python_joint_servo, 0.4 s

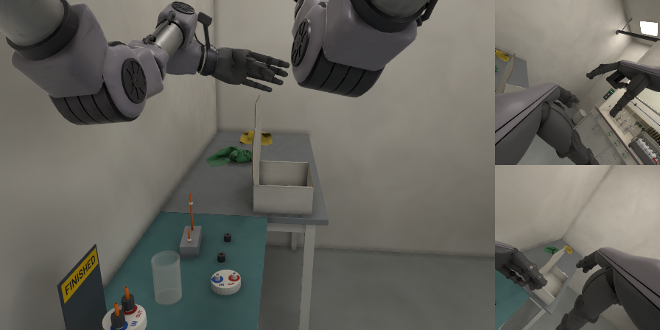R joints 48 -18 81 -12 -78 -4, 711 -118 582, 24 4 -97, 96 14 24, 96, tips 15 -12 123, 26 105 124, 5 106 125, -11 40 66, -27 37 60. L joints 41 -9 70 60 -70 18, 661 -40 523, -23 -93 -28, -97 24 0, 96, tips 15 12 123, 26 -105 124, 5 -106 125, -16 -106 122, -40 -102 103. Torso joints 804. Base. Camera -149 -53 594, 94 9 -33, 9 -100 0
right.servo_j([0.829, -0.313, 1.415, -0.201, -1.362, -0.062])
right.gripper.move(0.096)
right.move_thumb(0.015, -0.012, 0.123)
right.move_index(0.026, 0.105, 0.124)
right.move_middle(0.005, 0.106, 0.125)
right.move_ring(-0.011, 0.040, 0.066)
right.move_little(-0.027, 0.037, 0.060)
left.servo_j([0.708, -0.159, 1.213, 1.044, -1.215, 0.309])
left.gripper.move(0.096)
left.move_thumb(0.015, 0.012, 0.123)
left.move_index(0.026, -0.105, 0.124)
left.move_middle(0.005, -0.106, 0.125)
left.move_ring(-0.016, -0.106, 0.122)
left.move_little(-0.040, -0.102, 0.103)
torso.move(0.804)
base.move(0.000, 0.000, 0.000)

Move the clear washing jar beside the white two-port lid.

right.servo_j([0.829, -0.313, 1.416, -0.201, -1.363, -0.062])
right.move_little(-0.027, 0.037, 0.061)
left.servo_j([0.707, -0.159, 1.214, 1.044, -1.215, 0.310])
base.move(0.000, -0.030, 0.057)
